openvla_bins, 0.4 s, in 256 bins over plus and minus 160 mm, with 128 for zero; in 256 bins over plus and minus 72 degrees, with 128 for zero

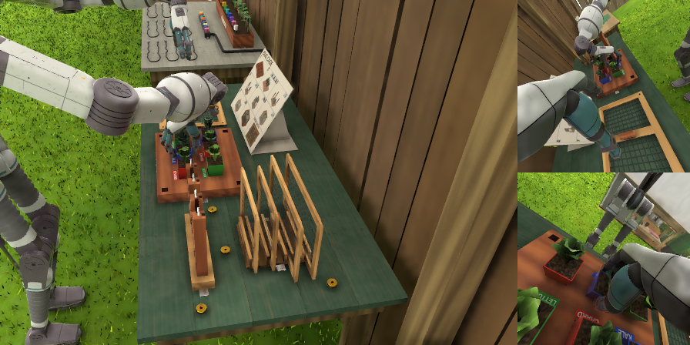R -271 -80 1597, -1 80 60, -98 10 -16, 49, tips 22 22 153, 34 91 154, 9 92 154. L -325 -513 1852, -3 81 58, -36 -55 75, 119, tips 22 14 152, 30 -130 154, 6 -130 154. Base. Camera 939, 3 -82 -58

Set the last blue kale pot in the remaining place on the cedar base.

128 128 128 128 128 128 104 127 119 129 128 133 129 128 132 129 128 128 128 128 128 128 255 128 128 128 128 128 128 128 128 128 128 128 128
